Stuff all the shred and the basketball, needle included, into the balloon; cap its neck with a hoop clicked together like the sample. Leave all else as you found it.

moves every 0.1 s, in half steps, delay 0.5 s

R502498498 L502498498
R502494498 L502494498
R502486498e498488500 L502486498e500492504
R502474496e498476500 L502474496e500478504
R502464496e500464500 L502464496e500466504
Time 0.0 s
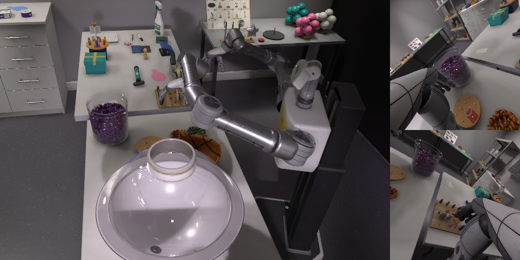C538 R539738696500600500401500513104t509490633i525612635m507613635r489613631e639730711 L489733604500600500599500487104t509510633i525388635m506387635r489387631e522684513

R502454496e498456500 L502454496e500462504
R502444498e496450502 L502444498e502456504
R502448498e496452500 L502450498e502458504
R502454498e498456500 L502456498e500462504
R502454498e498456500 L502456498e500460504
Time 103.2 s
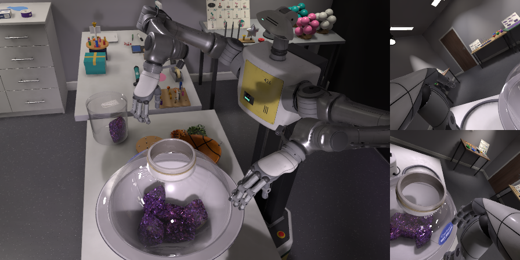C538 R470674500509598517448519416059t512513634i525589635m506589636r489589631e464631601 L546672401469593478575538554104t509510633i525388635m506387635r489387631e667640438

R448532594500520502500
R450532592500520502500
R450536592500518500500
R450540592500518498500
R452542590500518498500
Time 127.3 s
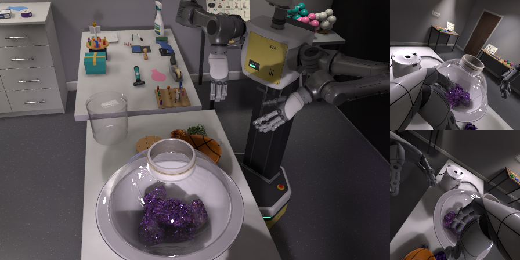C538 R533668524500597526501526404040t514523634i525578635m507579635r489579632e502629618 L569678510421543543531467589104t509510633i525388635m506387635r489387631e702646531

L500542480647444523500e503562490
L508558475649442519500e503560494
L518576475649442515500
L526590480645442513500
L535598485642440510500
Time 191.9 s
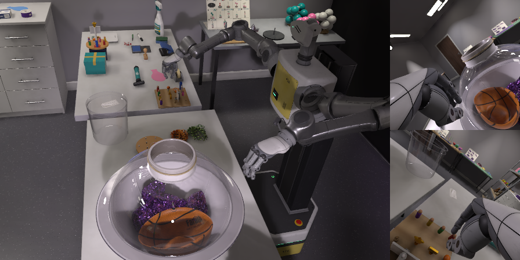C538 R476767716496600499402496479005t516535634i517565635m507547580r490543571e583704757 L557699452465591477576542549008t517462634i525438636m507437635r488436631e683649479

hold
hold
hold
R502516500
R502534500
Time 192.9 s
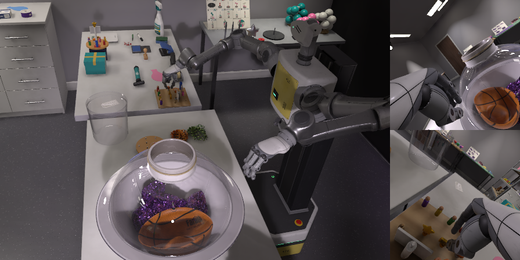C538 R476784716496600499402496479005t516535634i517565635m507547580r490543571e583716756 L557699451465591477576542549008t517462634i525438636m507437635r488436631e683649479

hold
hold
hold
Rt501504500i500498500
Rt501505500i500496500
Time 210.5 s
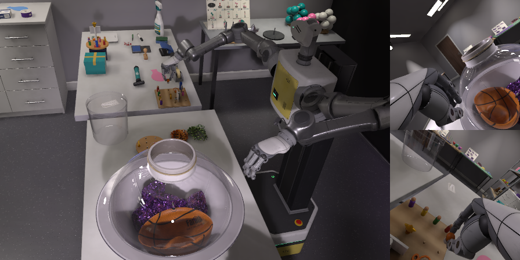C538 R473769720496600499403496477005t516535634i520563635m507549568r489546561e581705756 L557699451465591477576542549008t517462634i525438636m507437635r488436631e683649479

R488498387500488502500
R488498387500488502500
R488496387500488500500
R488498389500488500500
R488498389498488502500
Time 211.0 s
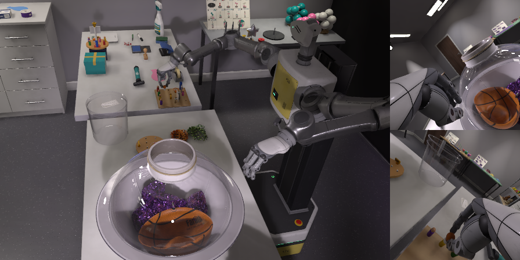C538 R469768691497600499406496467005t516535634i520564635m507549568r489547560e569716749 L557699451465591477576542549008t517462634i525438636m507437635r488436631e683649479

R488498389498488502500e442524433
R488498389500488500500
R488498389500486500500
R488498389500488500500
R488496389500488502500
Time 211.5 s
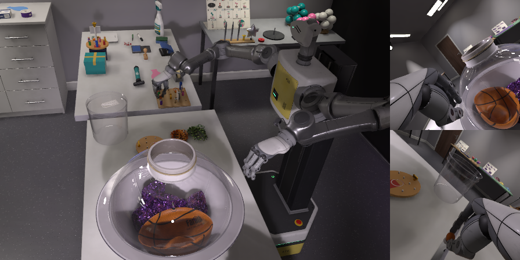C538 R464768661496600498410496457005t516535634i520564635m507549568r489547560e553727734 L557699451465591477576542549008t517462634i525438636m507437635r488436631e683649479

R488496389498488502500
R488498389498488502500
R488498389500488502500t506525490
R487500391500488502500
R487500391498488502500t506525490
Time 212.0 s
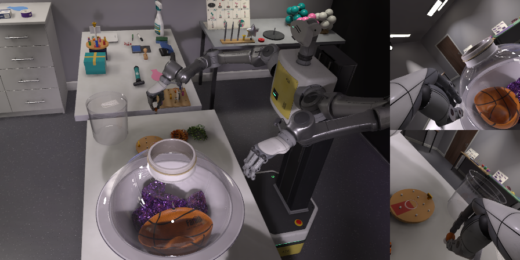C538 R460767632497600498415497447005t516535634i520564635m507549568r489547560e539731714 L557699451465591477576542549008t517462634i525438636m507437635r488436631e683649479

R487514398498490502500t506525491
R490534411500490502500t507525491e483504414
R492556435t507525491
R495568463498496502500t507525490
R499566488t507525490
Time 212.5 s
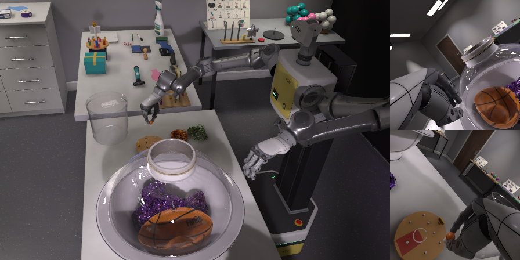C538 R456768602497600498422496438005t516535634i520564636m507549568r489547560e529733690 L557699451465591477576542549008t517462634i525438636m507437635r488436631e683649479

R502546500t507525490
R502524504t507525491
Rt508525491
Rt508525490
Rt508525490
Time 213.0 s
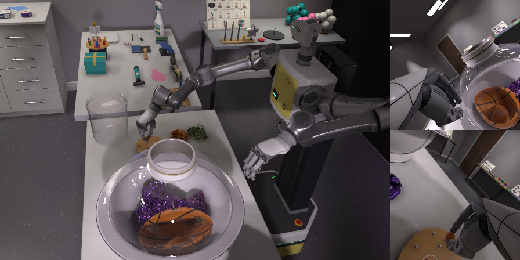C538 R454782586498600498426497433005t516535634i520564636m507549568r489547560e528737675 L557699451465591477576542549008t517462634i525438636m507437635r488436631e683649480

Rt508525490
Rt508525490
Rt508525490
R502498504t509525490
Rt509525490
R502498504t509525490
Rt509525490
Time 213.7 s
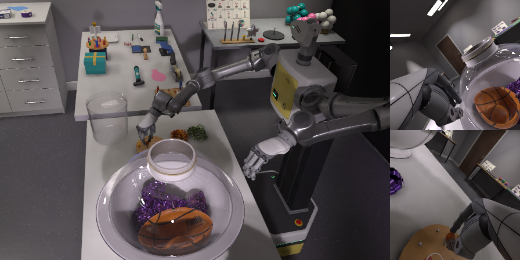C538 R454785586497600497425496434004t516536634i520564636m507549568r489547560e529739675 L557699451465591477576542549008t517462634i525438636m507437635r488436631e683649480

Rt509525490
Rt509525490
R500502504502500502500t510525490
R499506506504500504500t510525490
R501508506t510525490
R502510504t510525490
R502510502t510525490
R502510502t510525490
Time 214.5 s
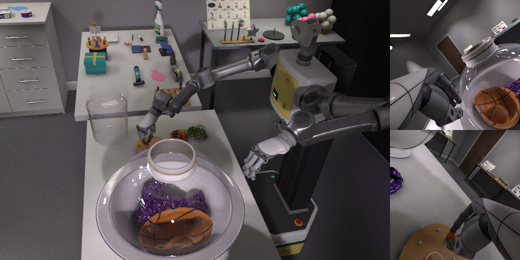C538 R454785587497600497425496434004t516536634i520564636m507549568r489547560e529739675 L557699451465591477576542549008t517462634i525438636m507437635r488436631e683649480

Rt511525490
R502502502t511524490
Rt511524490
Rt511524490
R502500502t511529488i502472486
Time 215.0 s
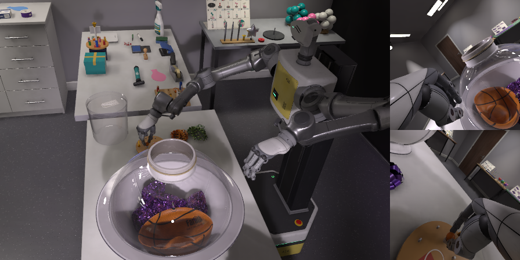C538 R454787587495600499426495433004t516536634i520564636m507549568r489547560e530740675 L557699451465591477576542549008t517462634i525438636m507437635r488436631e683649480

R502506502t512533485i504467483
R502514502t512534484i504466482
R502516502t512535484i505467483
R502522502t512535484i506468484
R502526502t512535484
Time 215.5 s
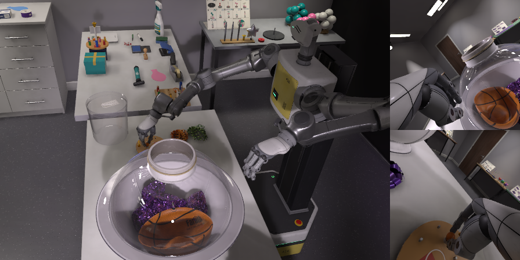C538 R454788587495600499425496433004t516536633i520564636m507549568r489547560e530741675 L557699451465591477576542549008t517462634i525438636m507437635r488436631e683649480

R502530504t504534485i507467483
Rt504534485
Rt504534485
Rt504535485
Rt504535485
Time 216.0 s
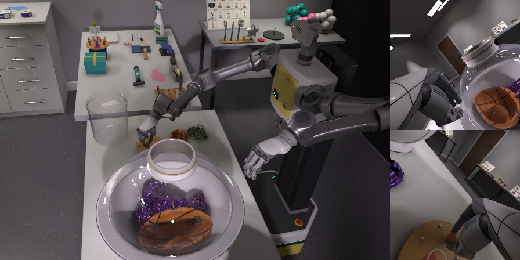C538 R454790587494600498426495433004t516535634i517564635m507549567r489547560e530742674 L558699451465591477576542549008t517462634i525438636m507437635r488436631e683649479

R502526504t504535484
R502514504t504535484
R502502504t504535484
R500494502t504535485
R502490502t504535484
Rt504535484
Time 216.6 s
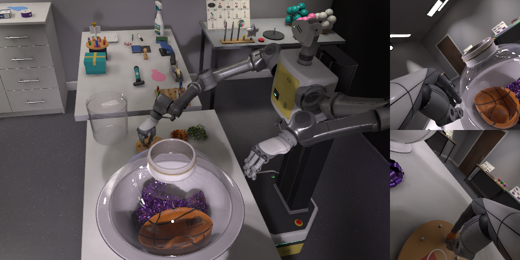C538 R454790587494600498426494433005t516535634i517563635m507549567r489547560e530742674 L558699451465591477576542549008t517462634i525438636m507437635r488436631e682649479

Rt504535484
R502494502t504535484
Rt504535484
Rt504535484
R502496502t504535484
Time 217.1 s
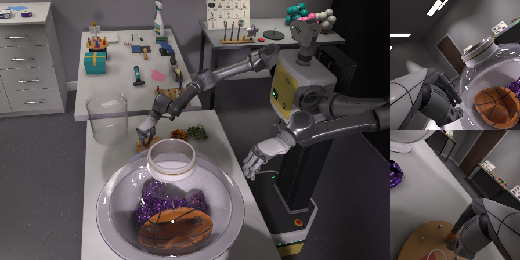C538 R454789587495600499425496433004t516535634i517563635m507549567r489547560e530741675 L557699451465591477576542549008t517462634i525438636m507437635r488436631e683649480

Rt503531487i506470485
R502498502t501515496i502486495
R502504502t500499500i500501500
hold
Ri500501500
R502498502t500500499
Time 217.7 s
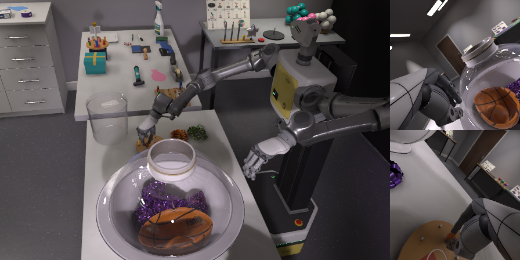C538 R454788587495600499425495433004t516535634i517563635m507549567r489547560e530741675 L557699451465591477576542549008t517462634i525438636m507437635r488436631e683649480

Rt500499500i500501500
Rt499496500i499506500m500500502r500499502
Rt499493500i499511500r500497506
Rt499494500i499509500m500498507r500497507
Rt500497500m500497507r500498507
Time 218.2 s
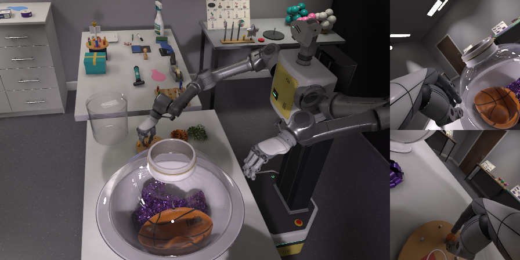C538 R454789587495600499425495433009t516532634i517565635m507549567r489547560e530741675 L557699451465591477576542549008t517462634i525438636m507437635r488436631e683649480

Rt500502500i500499500m499499510r500499506
R502468504t501505500i501497500
R501426506t500501500i501500500e483464513
R502404526500504500500t500501500i500499500e483456531
R503414554500510500500t500499500e490462547
R503442581500514500500
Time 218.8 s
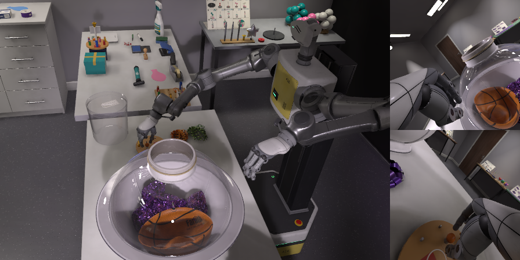C538 R454789587495600499425496433018t515526634i516576635m507546576r489544569e530741675 L557699451465591477576542549008t517462634i525438636m507437635r488436631e683649480

R502472598500516498500
R501490608500516498500
R503496611500518498500
R503500611500518498500
R503500611500518498500
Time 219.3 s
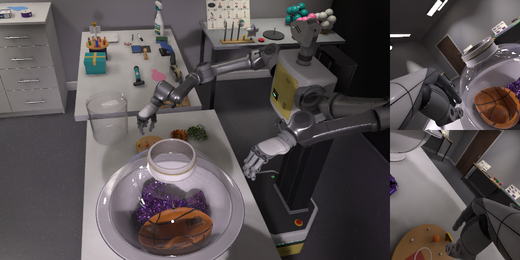C538 R454770597494600499422495438016t515528634i517574635m506547580r489543571e528733685 L557699451465591477576542549008t517462634i525438636m507437635r488436631e683649480

R503500609500518500500
R503500609500518500500e534490571
R503500609498518498500
R503498609498516498500
R503498609500516498500
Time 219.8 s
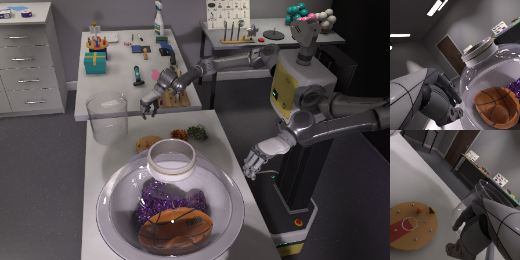C538 R455769625495600499413495451016t515528634i517574635m506547580r489543571e535734706 L557699451465591477576542549008t517462634i525438636m507437635r488436631e683649480

R503500609502518500500
R503500609500518500500
R505500609500518500500
R503498609500518498500
R503498607500518498500
